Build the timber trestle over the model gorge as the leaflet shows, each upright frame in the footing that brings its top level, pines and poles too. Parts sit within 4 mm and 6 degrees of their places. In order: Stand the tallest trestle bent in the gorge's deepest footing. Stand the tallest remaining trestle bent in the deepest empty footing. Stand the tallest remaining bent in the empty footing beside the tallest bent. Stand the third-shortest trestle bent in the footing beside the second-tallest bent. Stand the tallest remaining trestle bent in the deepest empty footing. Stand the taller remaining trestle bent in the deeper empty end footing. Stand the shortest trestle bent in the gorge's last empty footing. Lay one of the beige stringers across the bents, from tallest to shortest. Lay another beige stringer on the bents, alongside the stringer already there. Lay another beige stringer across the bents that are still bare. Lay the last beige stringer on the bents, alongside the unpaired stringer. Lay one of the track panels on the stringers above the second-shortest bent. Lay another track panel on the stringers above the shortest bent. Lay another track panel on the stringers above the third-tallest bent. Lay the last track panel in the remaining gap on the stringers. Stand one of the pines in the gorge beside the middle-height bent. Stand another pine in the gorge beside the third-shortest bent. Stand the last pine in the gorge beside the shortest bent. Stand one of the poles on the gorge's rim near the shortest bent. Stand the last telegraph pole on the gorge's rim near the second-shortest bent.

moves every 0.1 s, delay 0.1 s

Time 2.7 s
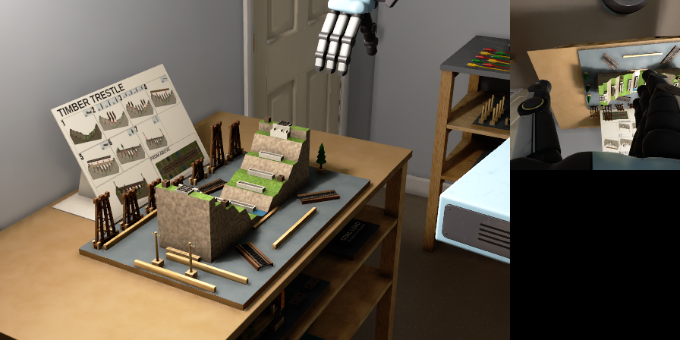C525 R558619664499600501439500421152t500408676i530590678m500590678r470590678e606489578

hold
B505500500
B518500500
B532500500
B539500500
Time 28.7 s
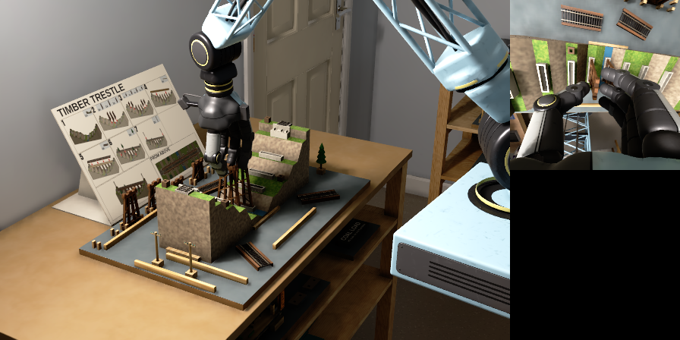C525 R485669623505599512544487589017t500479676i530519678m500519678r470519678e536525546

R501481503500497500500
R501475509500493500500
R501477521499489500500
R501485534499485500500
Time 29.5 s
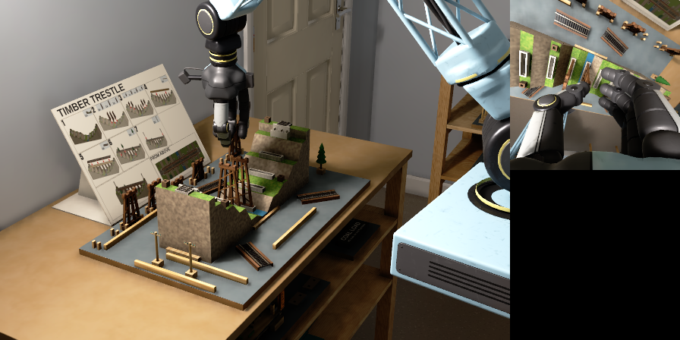C525 R486658641501599512515488598017t500479676i530519678m500519678r470519678e542523558

R501505540500481501500
R502505539500481501500
R501505539500481500500
R501505539500481500500
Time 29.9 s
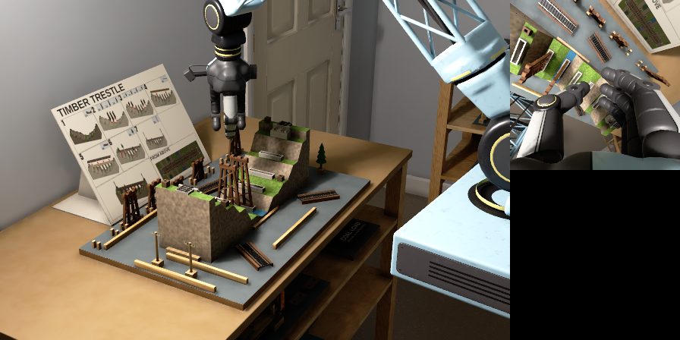C525 R486660659498599511487488598017t500479676i530519678m500519678r470519678e543527573

R501504539500482501500e503514531
R502504539499482501500
R501504538499481500500
R501505539500481500500
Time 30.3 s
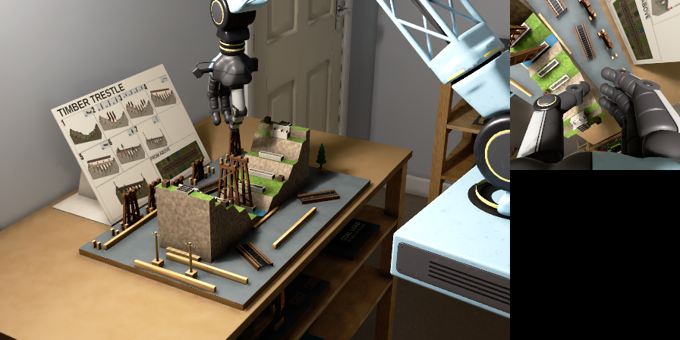C525 R486662676495599510459489591017t500479676i530519678m500519678r470519678e545534587

R500505540500481501500
R500505542500481501500
R501506544500482500500
R501506544500482500500
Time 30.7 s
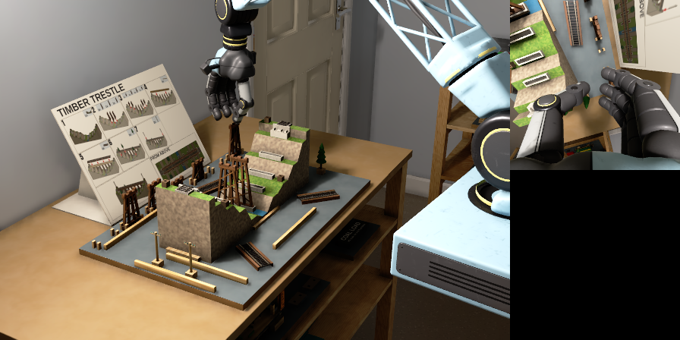C525 R486664693493599507435490575017t500479676i530519678m500519678r470519678e547543602

R501507542500483500500
R501510538500485500500
R500514528500489500500
R500517515501493501500
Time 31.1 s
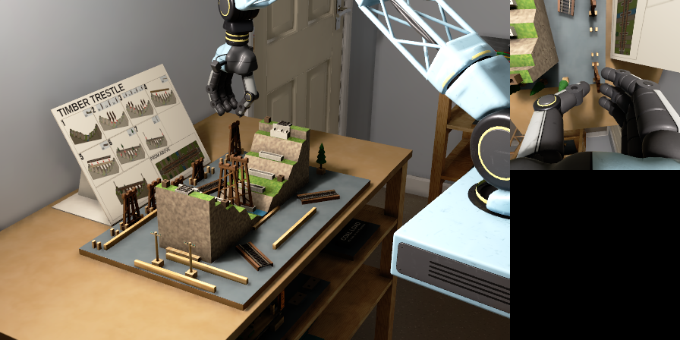C525 R487667712493600505418491556017t500479676i530519678m500519678r470519678e549557617

R500514506501496501500
R500507501
hold
hold
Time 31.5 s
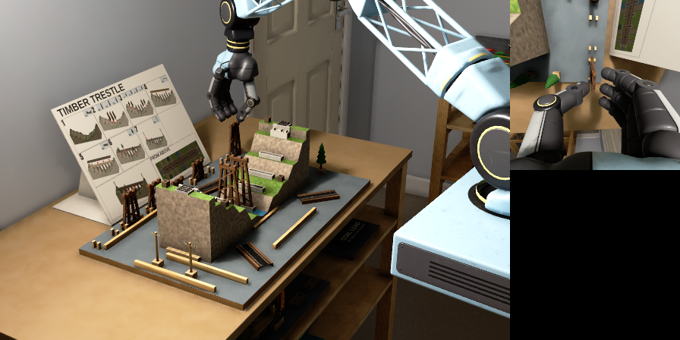C525 R487673716492600505414491550017t500479676i530519678m500519678r470519678e550563621

hold
hold
R500507500
R500514500
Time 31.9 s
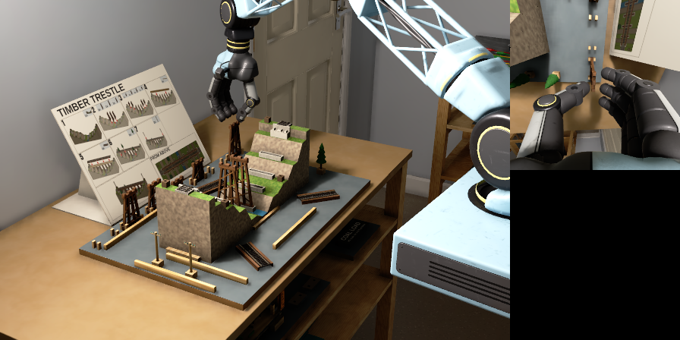C525 R487673716492600505414490550017t500479676i530519678m500519678r470519678e550563621

R500516500
R500512500
hold
hold
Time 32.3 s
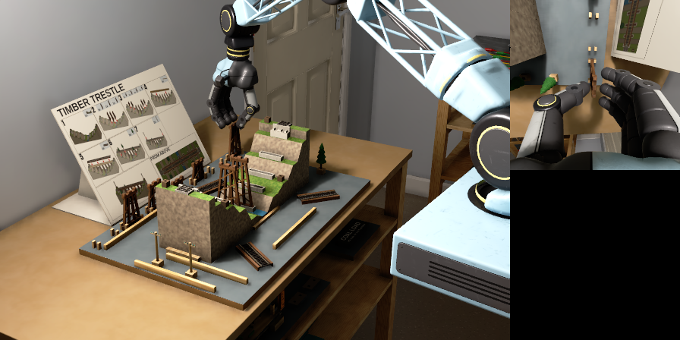C525 R487678716492600505414491550017t500479676i530519678m500519678r470519678e549565622

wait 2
Rt500503499i500498500m500499500r500498500
Rt500506499i500495500m500496500r500495500
Rt500506500
Rt500505500i500495500m500496500r500495500
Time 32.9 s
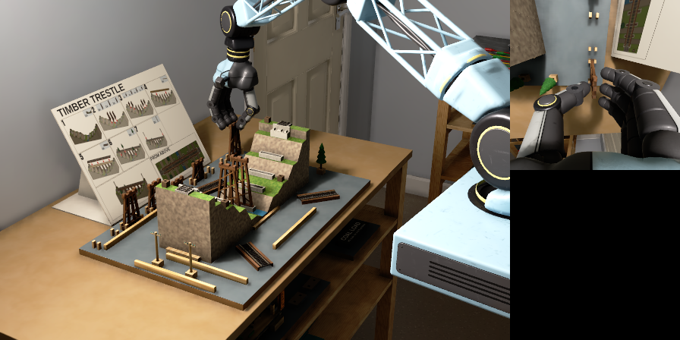C525 R487679716492600505414490550014t500481676i530517678m500518678r470517678e549565622

Rt500504500i500495500m500496500r500495500
Rt500505500i500495500m500496500r500495500
Rt500501500i500495500m500500501r500495500
Ri500499500m500499500r500499500
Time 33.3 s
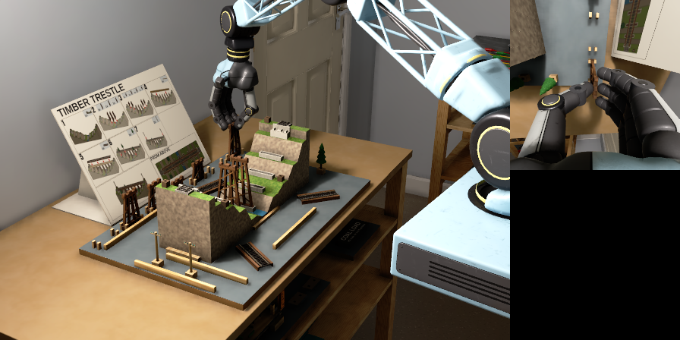C525 R487678716492600505414490550006t500485676i530511678m500514678r470511678e549565622

Rt500503498i500499499m500497499r500500499
Ri500500499
Rt500505498i500499499r500499499
R500493500t500504499m500496499
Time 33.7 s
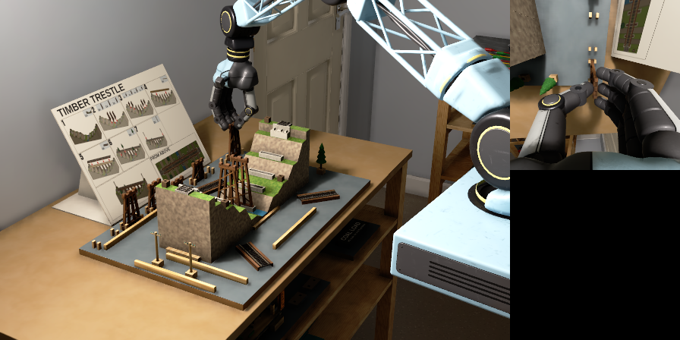C525 R487679716492600505414490550005t500486676i530510678m500514679r470510678e549565622

R500485499i500498500
R501477498500496500500
R501473496500492500500
R502469491500487500500
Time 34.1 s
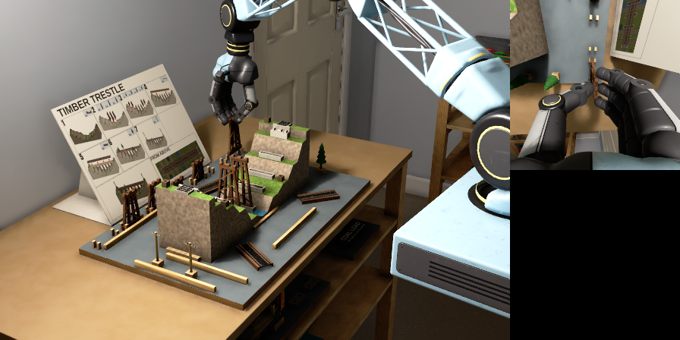C525 R487673715492600505413490548004t500486676i530510678m500514679r470510677e550562621

R503469483500484501500
R503473477500482501500
R505480473500482500500
R504486470500482500500
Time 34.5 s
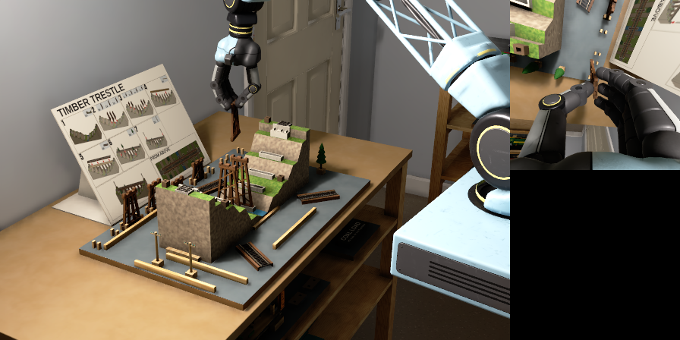C525 R488660709490599504404489527004t500486676i530510678m500514679r470510677e555551617

R504490469499482500500
R505493470499482500500
R505496470499482500500
R505497470499482500500
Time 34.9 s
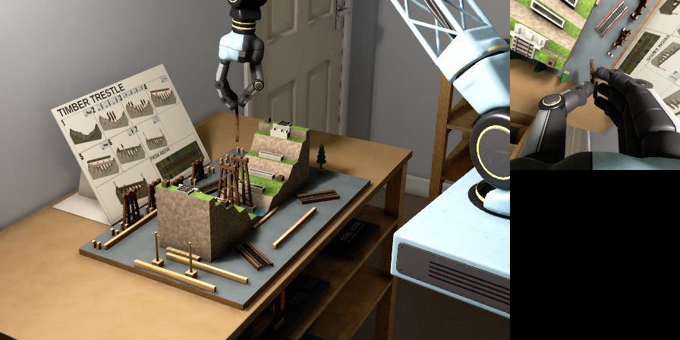C525 R490656696489599501401489500004t500486676i530510678m500514679r470510677e561540611

R505497470499482501500
R505498471499482501500
R505498472499483500500
R504497471499483500500
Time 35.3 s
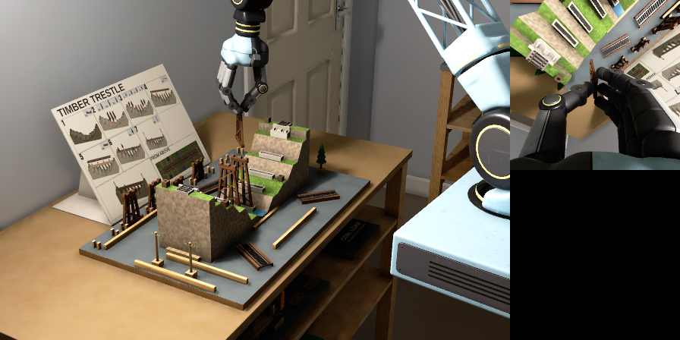C525 R492655683488599498404488473004t500486676i530510678m500514679r470510677e567533606

R504498470499482500500
R505498470500482500500e507487489
R505497470499482500500e507487488
R505497468499482500500
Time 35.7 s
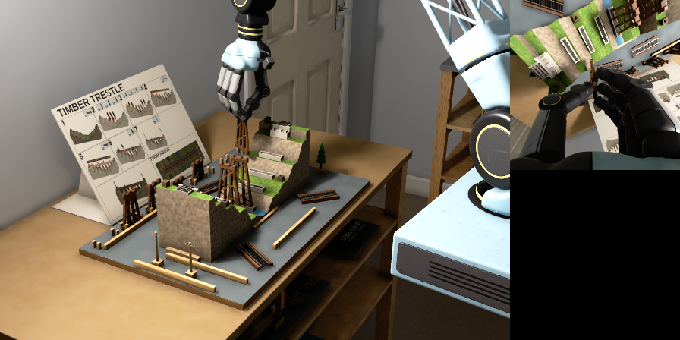C525 R494654670489599495415488449004t500486676i530510678m500514679r470510677e571527602

R506499468499482500500
R506501467499482500500
R504505467499482500500
R504513471499484500500
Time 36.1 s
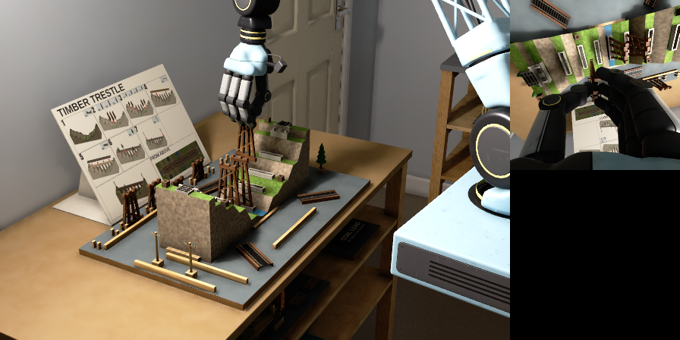C525 R497654656491599491432487428004t500486676i530510678m500514679r470510677e575522597

R503519477499486500500
R502521487499490500500
R501519494499494500500
R500511499500497500500
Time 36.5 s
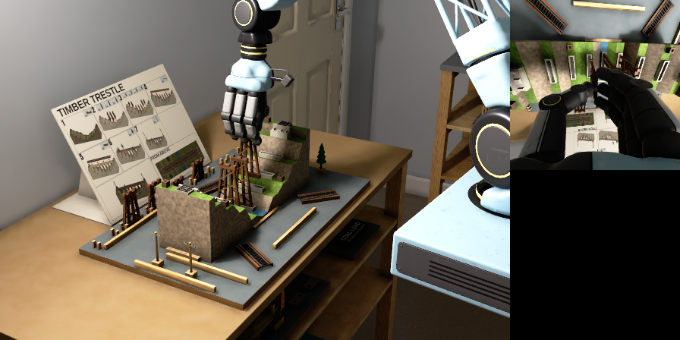C525 R498661646493599489449487415004t500486676i530510678m500514679r470510677e575522597

R500503500
hold
hold
R502501502500503500500
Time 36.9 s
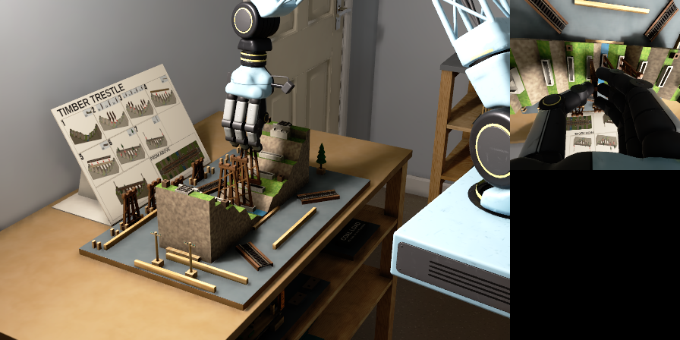C525 R498664645493599489451487414004t500486676i530510678m500514679r470510677e574523598

R504502502501505499500
R503503501
R501503500
R500502500
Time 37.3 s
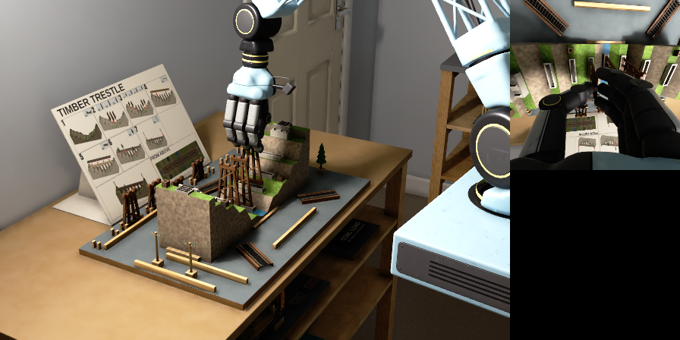C525 R499665646493599490447488416004t500486676i530510678m500514679r470510677e574523598

hold
hold
R500501500
R500502500
R500504500
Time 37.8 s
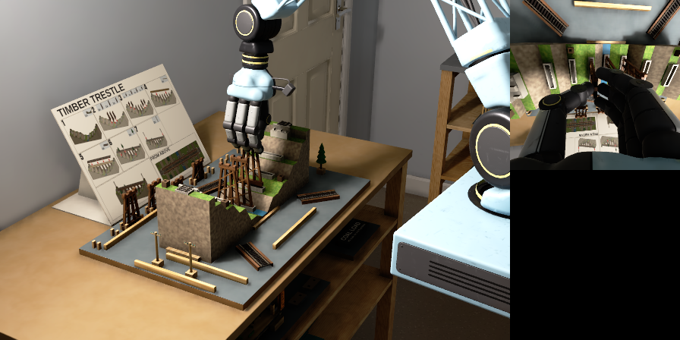C525 R499665646493599490447488416004t500486676i530510678m500514679r470510677e574523598

R499506500
R500506500
R500505500
R500503500
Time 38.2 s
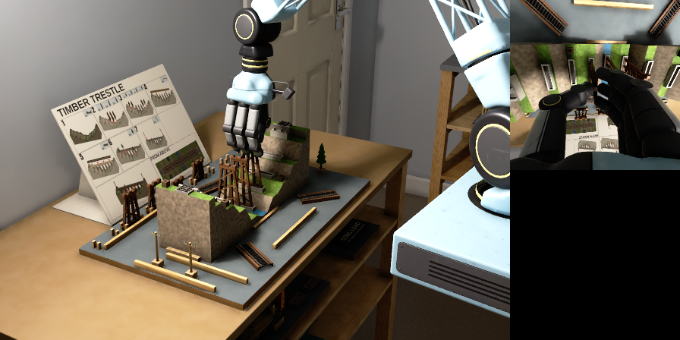C525 R499668646494599490447488416004t500486676i530510678m500514679r470510677e573524599

hold
hold
hold
Rt500502499m500498499r500500501
Rt500501500i500499500m500499500r500499500
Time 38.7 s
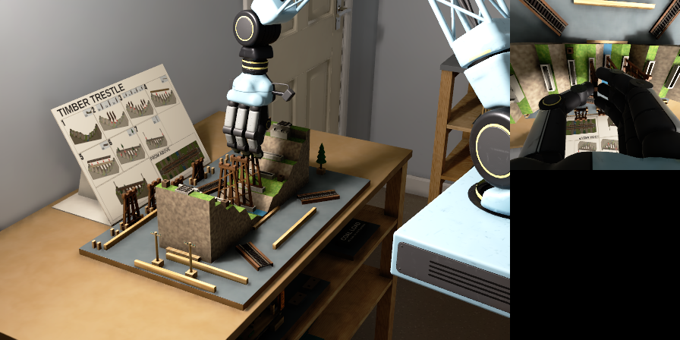C525 R499668646493599490447488416004t500486676i530510678m500514679r470510677e573524600

Rt500499500i500501500m500501500r500501500
Rm500501500
Rt500498500i500502500m500501500r500502500
Ri500502500m500502500r500502500
Rt500494500i500506500m500505500r500506500
Rt500494500i500508500r500507500
Rm500502499
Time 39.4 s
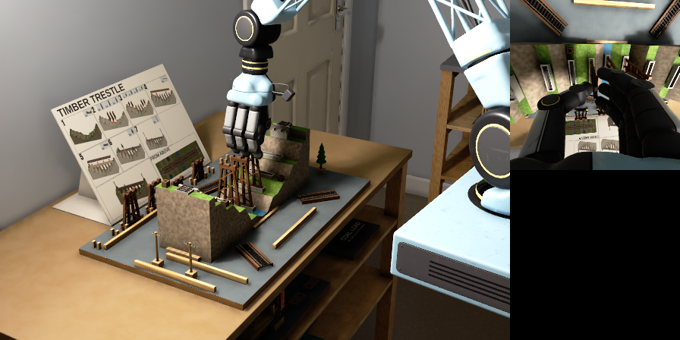C525 R499668646493599490447488416010t500484676i530512678m500517679r470513678e573524600

hold
hold
hold
hold
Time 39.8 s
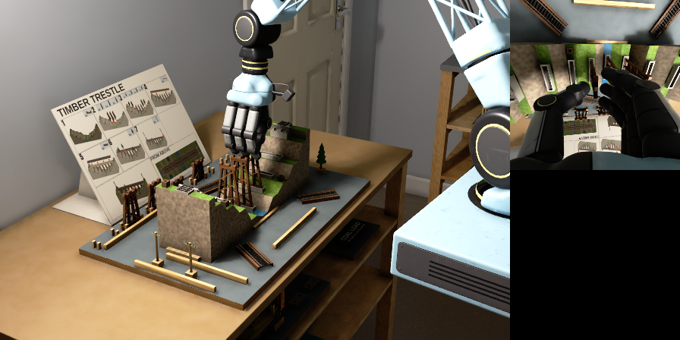C525 R499668646493599490447488416017t500479676i530519678m500519678r470518678e573524600

hold
R500496500500501499500
R500489500
R497482499500504500500
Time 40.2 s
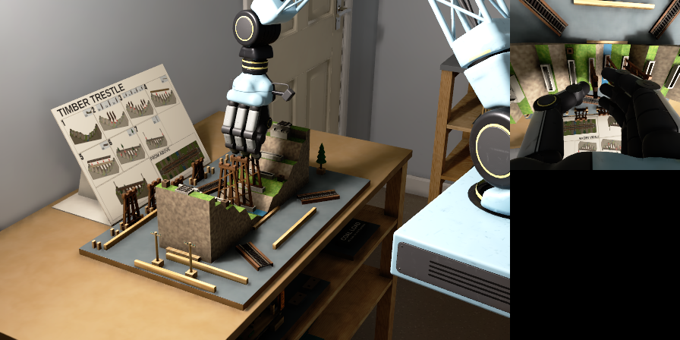C525 R499668646494599490447488416017t500479676i530519678m500519678r470518678e572524599

R493478498500510500500
R486480498500514500500
R477489497500517500500
R473497497500518500500
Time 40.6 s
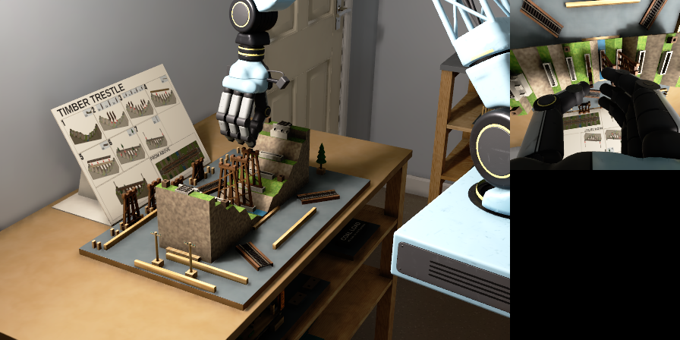C525 R495660645493599491436488424017t500479676i530519678m500519678r470518678e573521595

R473503496501518500500
R474506497501518500500
R475507497500518500500
R476507497500518500500
